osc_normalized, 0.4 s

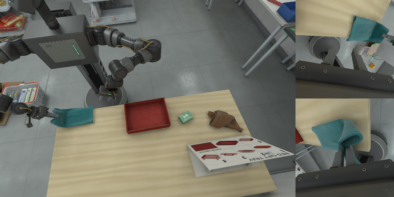R 470 -153 84, 0 54 -84, -1 -84 -54, 7. L 442 212 175, 0 -52 -86, -1 -86 52, 40. Base. Camera 904 444 995, -45 5 -89, 16 99 -2

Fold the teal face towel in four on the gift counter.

[-0.001, 0.172, 0.161, -0.350, -0.005, -0.006, 0.90, 0.001, 0.025, -0.010, -0.009, 0.013, 0.001, 0.27, 0.000, 0.000, 0.000]
